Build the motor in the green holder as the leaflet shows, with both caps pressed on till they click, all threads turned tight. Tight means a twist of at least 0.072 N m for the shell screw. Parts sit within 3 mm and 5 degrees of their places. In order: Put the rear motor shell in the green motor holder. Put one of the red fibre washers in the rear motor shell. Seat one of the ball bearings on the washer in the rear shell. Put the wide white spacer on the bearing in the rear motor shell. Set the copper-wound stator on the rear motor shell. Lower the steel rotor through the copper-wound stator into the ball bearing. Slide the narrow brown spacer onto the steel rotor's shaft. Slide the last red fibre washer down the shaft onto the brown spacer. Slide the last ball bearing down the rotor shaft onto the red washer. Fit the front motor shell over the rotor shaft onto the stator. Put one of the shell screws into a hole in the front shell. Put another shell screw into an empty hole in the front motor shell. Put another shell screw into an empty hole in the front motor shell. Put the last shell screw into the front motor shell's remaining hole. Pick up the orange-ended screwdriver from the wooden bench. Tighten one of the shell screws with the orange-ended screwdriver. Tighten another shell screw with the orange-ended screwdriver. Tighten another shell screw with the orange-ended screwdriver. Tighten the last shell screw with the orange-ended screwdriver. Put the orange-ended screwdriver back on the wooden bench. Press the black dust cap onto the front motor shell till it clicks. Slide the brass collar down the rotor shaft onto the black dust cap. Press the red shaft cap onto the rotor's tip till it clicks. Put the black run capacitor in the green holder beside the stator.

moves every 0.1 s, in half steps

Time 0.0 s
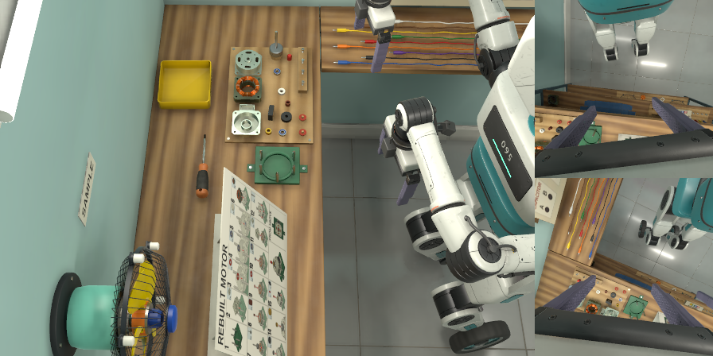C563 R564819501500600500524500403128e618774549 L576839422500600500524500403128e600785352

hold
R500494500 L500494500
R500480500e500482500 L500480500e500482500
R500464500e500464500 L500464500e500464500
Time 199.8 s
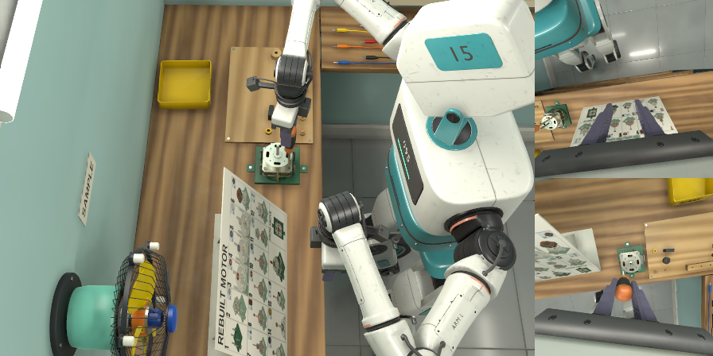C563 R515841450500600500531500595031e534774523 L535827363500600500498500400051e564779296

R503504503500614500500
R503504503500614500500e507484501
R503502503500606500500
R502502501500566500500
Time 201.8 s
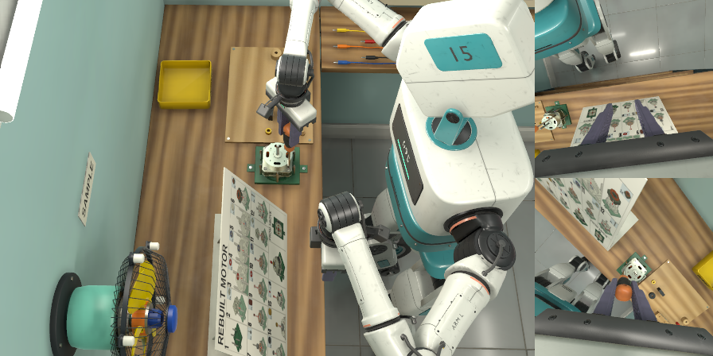C563 R516840449499600500432500573031e532778523 L535827363500600500498500400051e564779296

R504500495500386500500e495508496
R504500498500386500500
R506498500500386500500
R504498501500386500500
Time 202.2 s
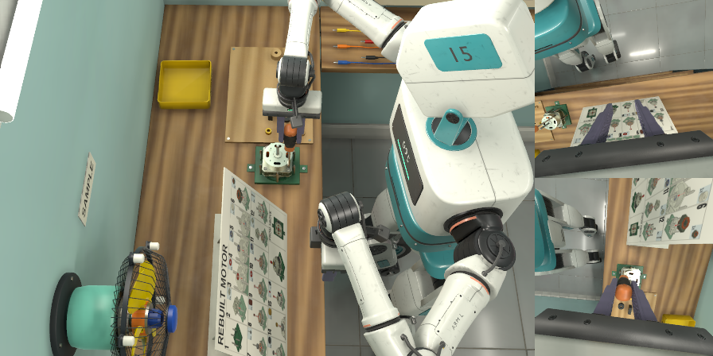C563 R517840448500600500400500496031e530781522 L535827363500600500498500400051e564779296

R504500501500386500500e497510500
R503500503501386498500
R503500503501386498500
R503500503500386500500e499512502
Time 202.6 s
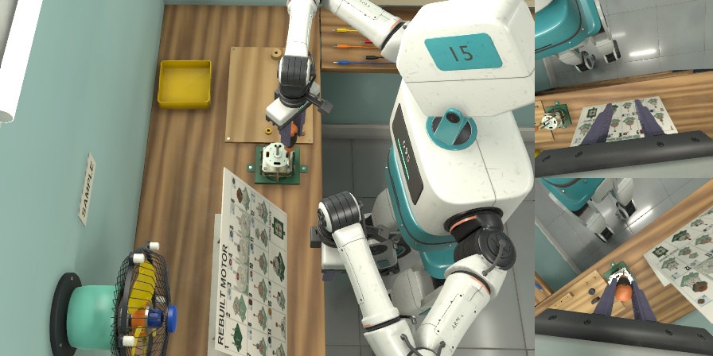C563 R517840449500600500438500422031e530784522 L535827363500600500498500400051e564779296

R502500504500386500500
R500504506500386500500
R500508506500394500500e500512503
R500508503500434500500
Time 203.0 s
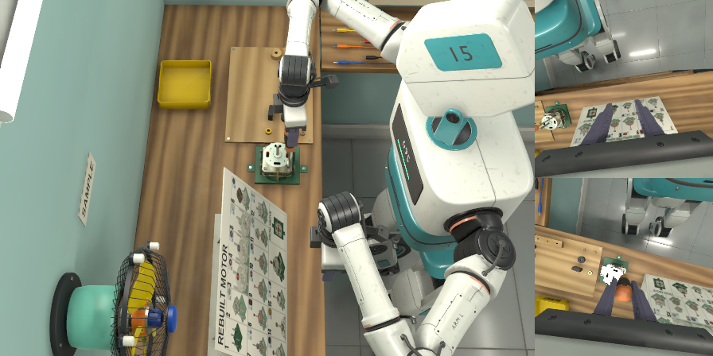C563 R518841450500600500516500401031e530787523 L535826363500600500498500400051e564779296

R500506500500484500500
R500504497502544501500
R501502496502592501500
R498502496500612500500
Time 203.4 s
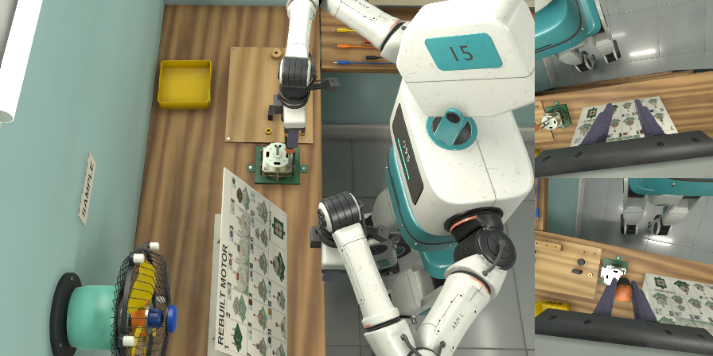C563 R518841450500600500491500400031e529786522 L535827362500600500498500400051e564779296

R498502496500614500500e503488503
R497502497500614500500
R497502497502616501500
R497502497502616501500e503482500
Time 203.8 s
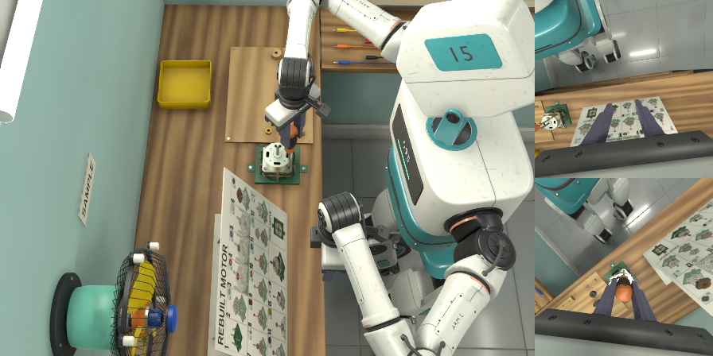C563 R517842449501600500419500442031e530784522 L535827362500600500498500400051e564779296

R496502499500616500500
R494502500500616500500
R494502500500616500500
R496502502502616501500e505488504
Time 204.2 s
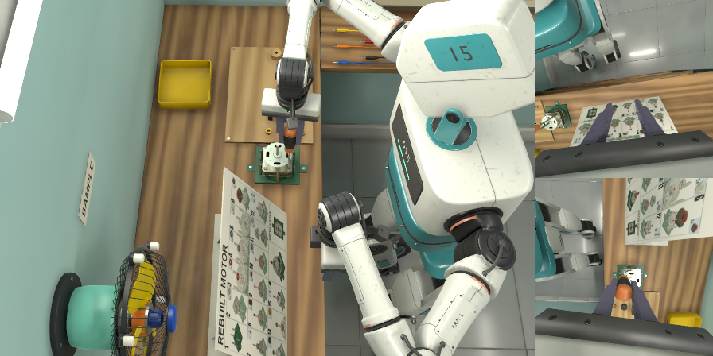C563 R516842449501600500403501525031e530781522 L535827363500600500498500400051e564779296

R496502502502614501500
R496502505500614500500e507484504
R496502505500616500500
R499502504502616501500
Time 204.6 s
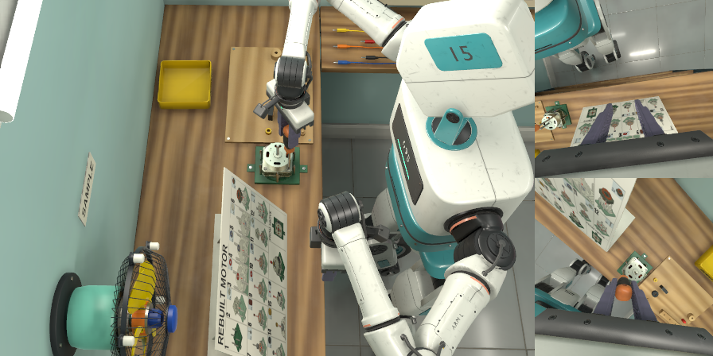C563 R515842449500600500456501590031e532778523 L535826363500600500498500400051e564779296

R499502504502616501500
R500502506500616500500e509486505
R500502506500614500500
R502502504502614501500
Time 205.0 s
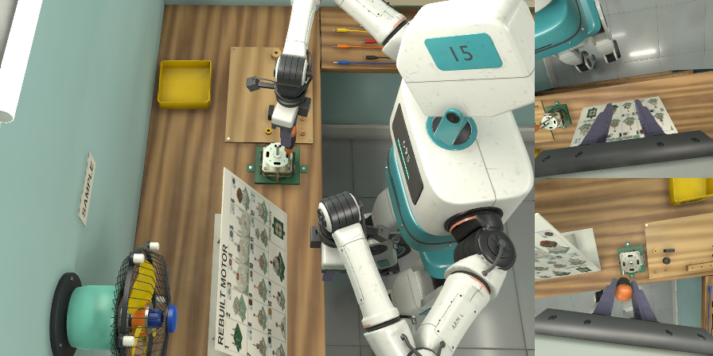C563 R515842450500600500540500591031e533775523 L535827363500600500498500400051e564779296

R503502503502616501500
R503502503500616500500e509484502
R503502503500608500500
R502502501500568500500
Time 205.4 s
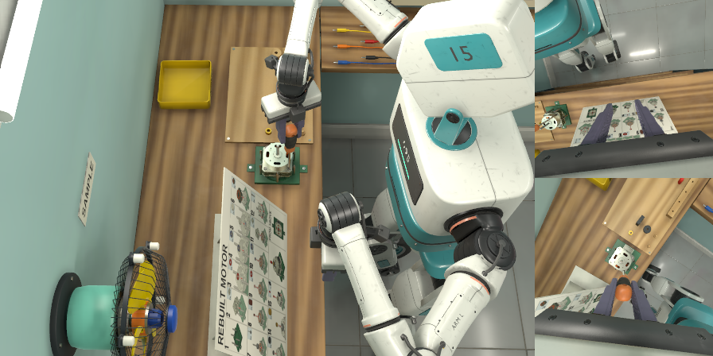C563 R516842451500600500595500530031e535772524 L535827363500600500498500400051e564779296

hold
hold
hold
R500496500500494500500
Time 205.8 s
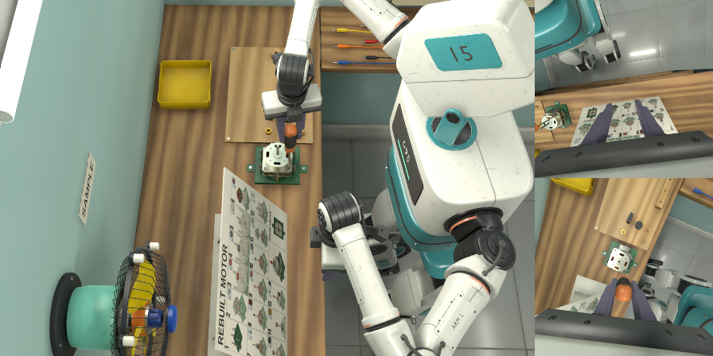C563 R516842451500600500598500520031e535772524 L535827362500600500498500400051e564779296

R498490499500480500500
R497490497500444500500
R497494497500406500500e496506499
R495498496500388500500
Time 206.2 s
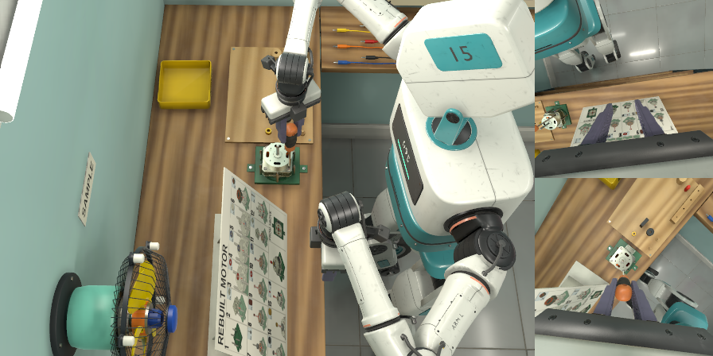C563 R516840451500600500582500557031e534773523 L535826363500600500498500400051e564779296

R495500496500386500500
R498500496500386500500
R500500497499386502500e496512499
R500500497499386502500
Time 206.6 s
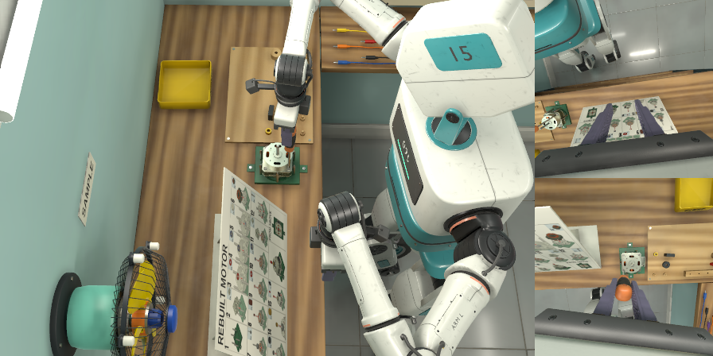C563 R515840450500600500511500599031e533776523 L535827363500600500498500400051e564779296

R501500496500386500500
R501500496500386500500
R502500494500386500500e495506496
R503498497500386500500
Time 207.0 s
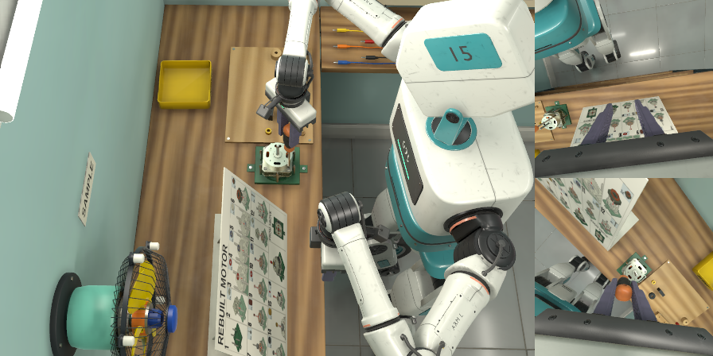C563 R516840449500600500432500573031e531779522 L535827363500600500498500400051e564779296

R504498498500386500500
R504500498500386500500
R504500498500386500500
R504500501501386498500e497508500
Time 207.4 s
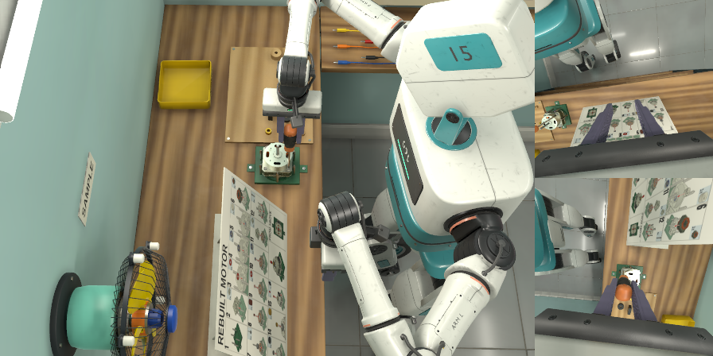C563 R516840448500600499400500496031e530782522 L535827363500600500498500400051e564779296

R506500502501386498500
R504500501500386500500
R503500503500386500500
R502500504500386500500e499512502
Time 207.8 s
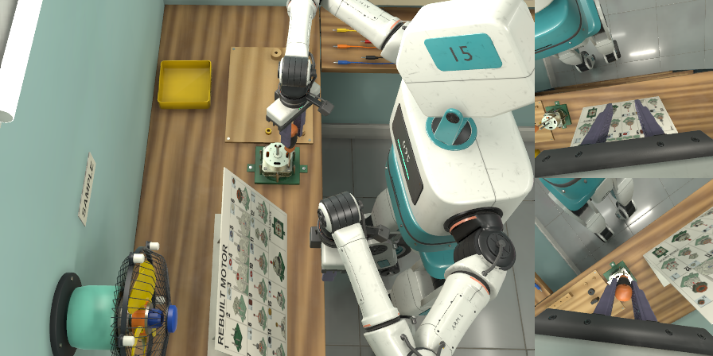C563 R517840449500600500438500422031e530785522 L535827363500600500498500400051e564779296

R502500504500386500500
R502504504500386500500
R500508506500394500500e500510500
R500508503502434501500
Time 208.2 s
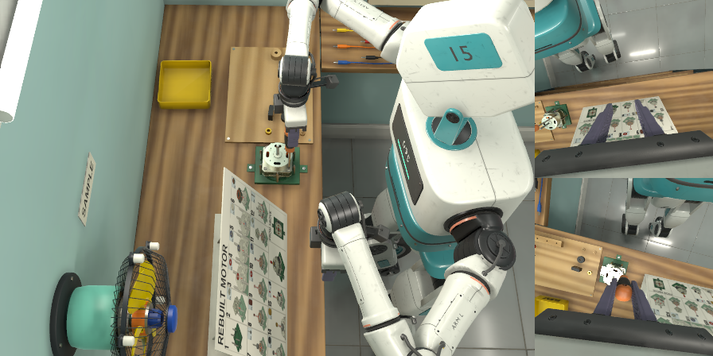C563 R518841450500600500517500401031e530788523 L535827363500600500498500400051e564779296

R500506500502484501500
R500506497500544500500
R498504496500592500500
R498502496500612500500
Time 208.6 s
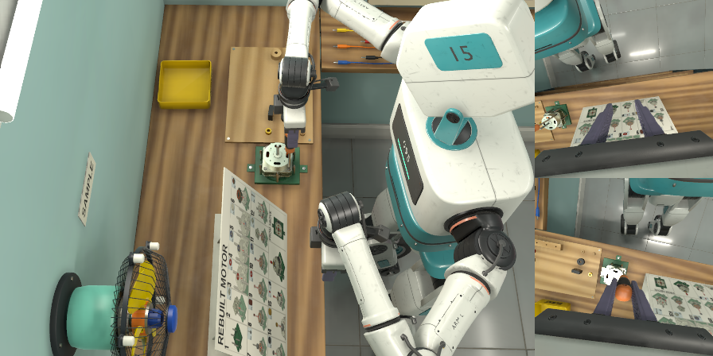C563 R518842450501600500493500400031e529787522 L535827363500600500498500400051e564779296

R498502496500616500500e503486500
R498502496500618500500
R497502497502618501500
R496502499502616501500e503486503
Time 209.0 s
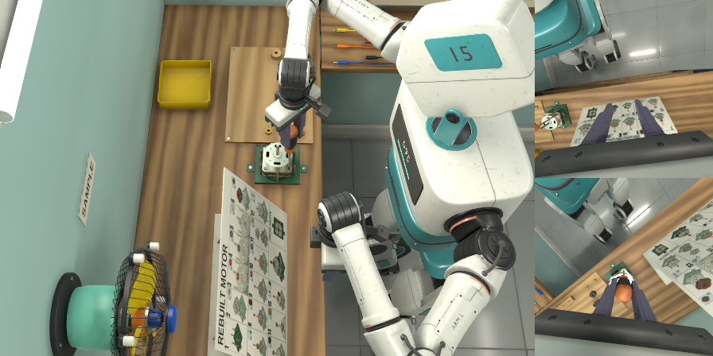C563 R517842449501600500419501442031e529785522 L535827362500600500498500400051e564779296

R496502499500616500500
R494502500500616500500
R494502500500616500500
R496502502502616501500e504484501
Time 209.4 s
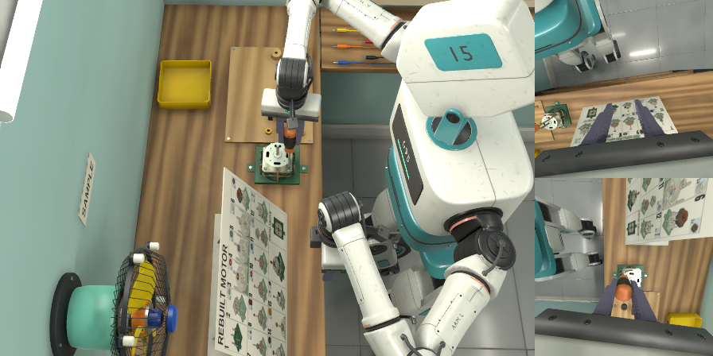C563 R516842449501600500403501525031e530783522 L535827363500600500498500400051e564779296

R496502502502616501500
R497502503502614501500
R496502505500614500500
R498502506500616500500e509486505
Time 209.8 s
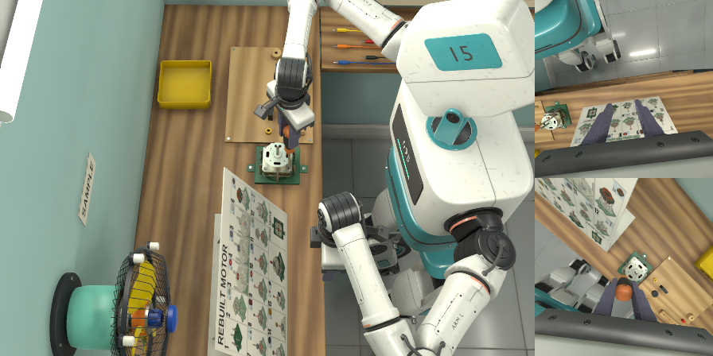C563 R516842449500600500446500584031e531780522 L535827363500600500498500400051e564779296

R499502504500616500500
R502502504502616501500
R502502504502616501500
R502502504500614500500e509484505
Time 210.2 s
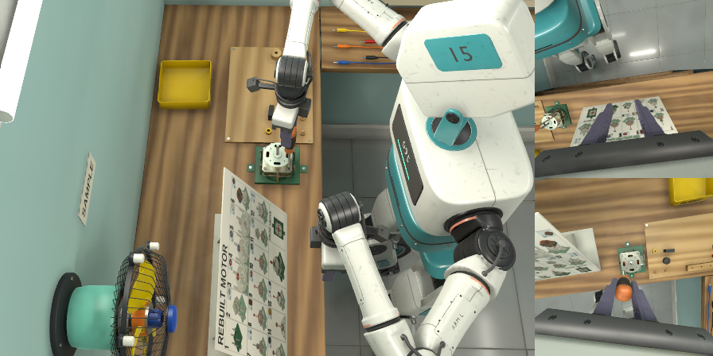C563 R516842450500600500541500591031e533777523 L535827362500600500498500400051e564779296

R502502504500614500500
R503502503500616500500
R503502503500608500500
R502502501500568500500
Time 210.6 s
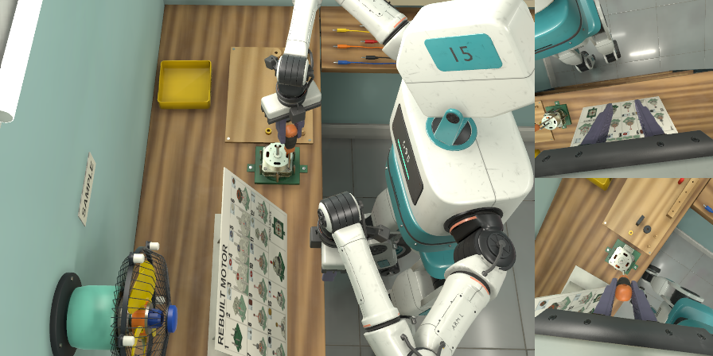C563 R516842451500600500595500530031e534774524 L535827362500600500498500400051e564779296

hold
hold
hold
R500496500500494500500
